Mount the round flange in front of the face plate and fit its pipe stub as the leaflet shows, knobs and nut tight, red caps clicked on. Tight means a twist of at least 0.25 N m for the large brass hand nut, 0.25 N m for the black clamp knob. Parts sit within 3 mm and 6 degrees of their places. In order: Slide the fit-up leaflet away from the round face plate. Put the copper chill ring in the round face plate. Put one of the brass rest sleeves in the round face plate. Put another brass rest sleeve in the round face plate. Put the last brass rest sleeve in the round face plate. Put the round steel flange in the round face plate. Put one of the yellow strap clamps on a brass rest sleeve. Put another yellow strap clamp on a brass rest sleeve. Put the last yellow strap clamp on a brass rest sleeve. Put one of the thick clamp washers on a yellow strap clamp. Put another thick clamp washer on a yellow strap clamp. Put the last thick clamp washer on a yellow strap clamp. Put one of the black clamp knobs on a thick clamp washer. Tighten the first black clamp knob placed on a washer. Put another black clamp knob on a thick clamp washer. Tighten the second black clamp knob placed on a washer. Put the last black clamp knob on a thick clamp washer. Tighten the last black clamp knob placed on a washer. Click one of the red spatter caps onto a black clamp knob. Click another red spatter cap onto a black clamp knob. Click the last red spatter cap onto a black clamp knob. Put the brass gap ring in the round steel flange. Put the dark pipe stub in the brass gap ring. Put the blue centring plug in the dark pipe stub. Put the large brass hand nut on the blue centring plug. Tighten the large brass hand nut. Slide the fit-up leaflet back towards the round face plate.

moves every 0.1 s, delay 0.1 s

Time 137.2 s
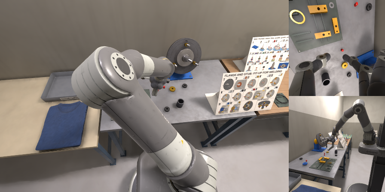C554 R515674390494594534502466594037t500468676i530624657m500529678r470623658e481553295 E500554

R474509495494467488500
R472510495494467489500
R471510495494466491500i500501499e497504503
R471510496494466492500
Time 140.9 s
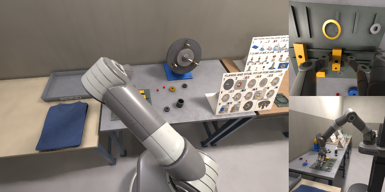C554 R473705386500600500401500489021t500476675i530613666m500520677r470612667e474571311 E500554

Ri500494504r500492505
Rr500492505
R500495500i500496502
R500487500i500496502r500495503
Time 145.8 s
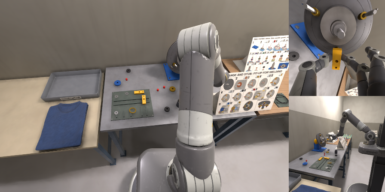C554 R596661433499546589544421542021t500476676i530594676m500520677r470595676e539559334 E500554

R500501504
R500502504
R499502504
R499502505
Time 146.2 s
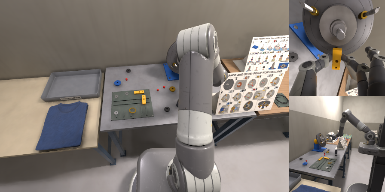C554 R596662435499546589545421541021t500476676i530594676m500520677r470595676e538560335 E500554

R499502505
R499502504
R499502504
R499502504
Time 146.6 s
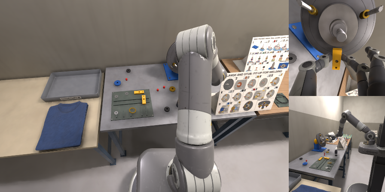C554 R596663436499546589545421541021t500476676i530594676m500520677r470595676e538561336 E500554

R499502505
R499502505
R499502504
R499502504
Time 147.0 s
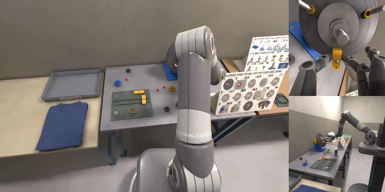C554 R596664439499546589545421541021t500476676i530594676m500520677r470595676e538563338 E500554

R499502504
R499502505
R499502505
R499502505
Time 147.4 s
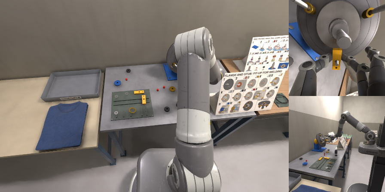C554 R595665441499546589545421541021t500476676i530594676m500520677r470595676e538565339 E500554

R499502504
R499502504
R498502504
R498502505
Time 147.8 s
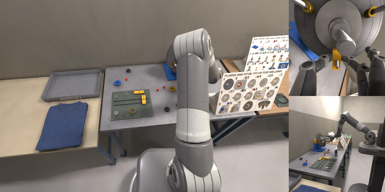C554 R595666443499546589545421541021t500477676i530594676m500521677r470595676e538566340 E500554

R498502505
R499502505
R499501504
hold
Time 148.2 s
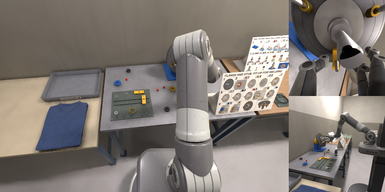C554 R595667445499546589545421541021t500477676i530594676m500521677r470595676e538567341 E500554

R499500500
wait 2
Rt500506498m500491497
Rt500501500m500498500
Rt500499500m500501500
R499500501t500497500m500502500
Rt500496500m500503500
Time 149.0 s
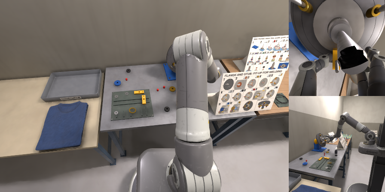C554 R595667445499546589545421541023t500476676i530594676m500522678r470595676e538568341 E500554

Rt500494500i500506497m500506500r500505497
Rt500494500i500516491r500516491
Rt500496500i500517491m500504500r500517491
R501500499i500516490r500521487
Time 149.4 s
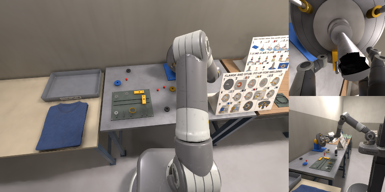C554 R595667446499546589545421541035t500469676i530604671m500528678r470604671e538568341 E500554

Ri500514490m500501500r500515489
R501498496i500512491r500510492
R502494487r500504496
R501490478i500504497r500505496
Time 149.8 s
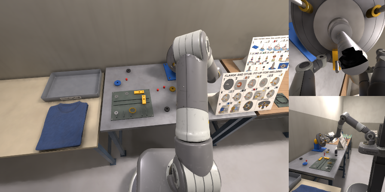C554 R595667444499546589545421541037t500468676i530622659m500529678r470620661e538566339 E500554

R498486470498501502500r500505496
R492486464495502504500
R484487459492503506500i500501499r500501499
R477489456489505508500r500501499
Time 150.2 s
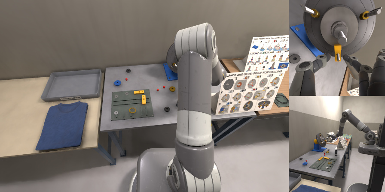C554 R593661430500550587549425544037t500468676i530623658m500529678r470624658e536554329 E500554

R473491456485507510500i500502498
R471495460484508511500e500465452
R473498468485508510500e504472458
R475500474485507509500
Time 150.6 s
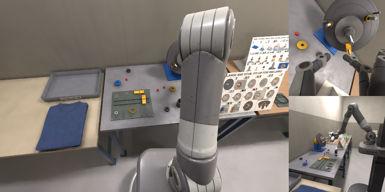C554 R583658413500564577562440550038t500468676i530623659m500529678r470623658e534541314 E500554

R476501478486507508500
R477502481487507506500
R478503484488507505500e488495488
R479504486489508505500e479500495
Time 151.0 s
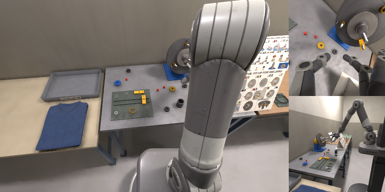C554 R572659402499578562574459553038t500468676i530623659m500529678r470623658e535534302 E500554

R476506488488508505500e473503499
R474508488487509505500e469506502
R473509489487510505500e466509505
R469511490487511505500
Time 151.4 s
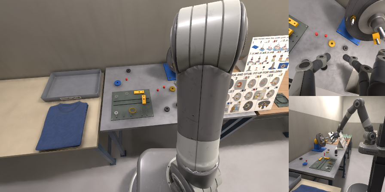C554 R560662395499589546585476547038t500468676i530623659m500529678r470623658e520536300 E500554

R461515490485512505500
R454518491483513504500
R451520495484513503500
R451521497486513503500
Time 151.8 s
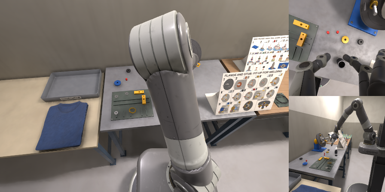C554 R542669390500597525594492534038t500468676i530623659m500529678r470623658e501545304 E500554

R451522498488512502500
R452522499490510501500
R452523500492509501500
R453523500493508501500
